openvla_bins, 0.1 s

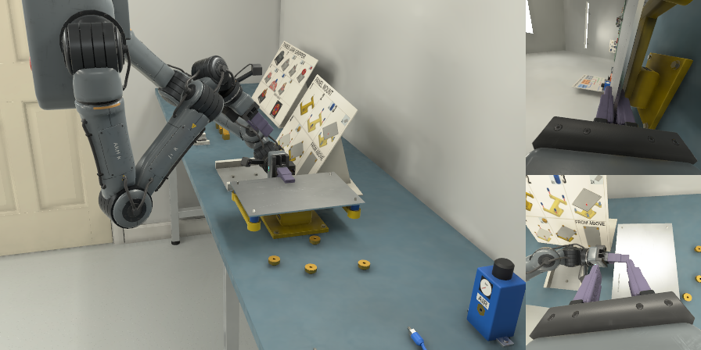R -3 -123 1414, 57 55 60, 48 36 -80, 46. L 69 21 1481, 27 39 -88, -2 92 40, 9. Base. Camera 708, 2 -92 -40

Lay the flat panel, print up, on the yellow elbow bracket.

128 128 128 128 128 128 124 128 128 128 129 128 128 50 128 128 128
